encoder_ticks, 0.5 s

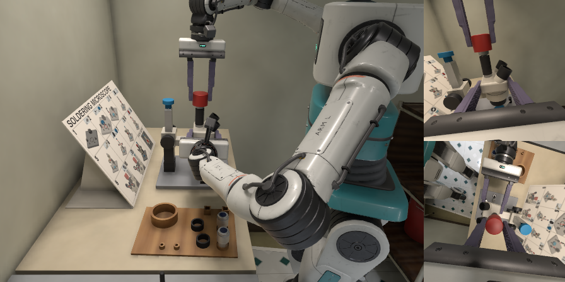R joints 112 8 -105 84 -67 81 -44, 458 10 279, 2 1 -100, 91 42 2, 46. L joints 29 53 -64 106 -25 21 -110, 437 28 163, 33 -93 -15, -94 -33 -2, 70. Torso joints 396. Base. Camera 164 805 535, 27 -86 -43, -95 -32 3
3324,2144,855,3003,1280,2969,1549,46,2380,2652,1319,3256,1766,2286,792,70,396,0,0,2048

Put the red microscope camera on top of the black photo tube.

3384,2125,776,3007,1348,2910,2219,36,2376,2652,1323,3255,1769,2289,791,60,396,0,0,2048
